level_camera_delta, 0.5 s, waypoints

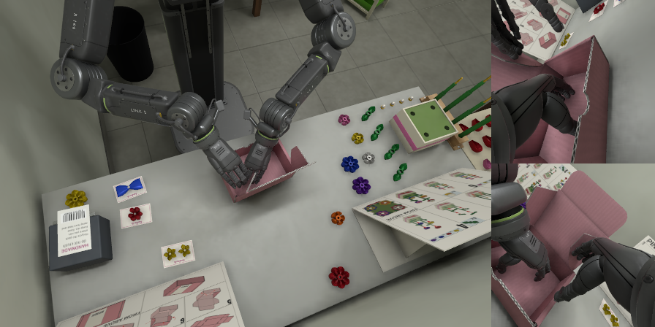R 19 682 256, 20 98 -7, 68 -19 -71, 73, tips 12 -4 105, 18 82 106, 3 82 105, -11 83 102, -23 81 89. L 73 790 302, 0 100 -1, 42 1 91, 63, tips 12 -1 104, 17 -76 105, 4 -77 105, -10 -77 102, -23 -79 90. Base. Camera 1584, 7 93 37, 100 -7 0

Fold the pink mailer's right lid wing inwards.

R535497472516516527504t500499500i501506498m500502500r500501500l499503498 L500511501500500500496t502495501i501500500m500497501r500500500l500500500 B500500500
